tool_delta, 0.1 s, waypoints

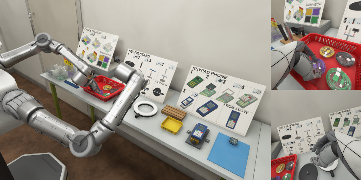R -6 466 874, -33 71 63, 88 0 47, 16, tips 16 35 134, 26 67 135, 7 67 135, -11 43 71. L -232 686 1092, 49 86 12, 24 0 -97, 21, tips 14 -25 134, 16 -76 136, 7 -47 80, -11 -44 72. Base. Camera 705, 3 52 85, 100 -5 0

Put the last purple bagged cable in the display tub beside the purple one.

R500501500501500499499t500500500i500499500r500500500 L500500501500500500494t501495501i500505500m500500499r500499499 B500501500
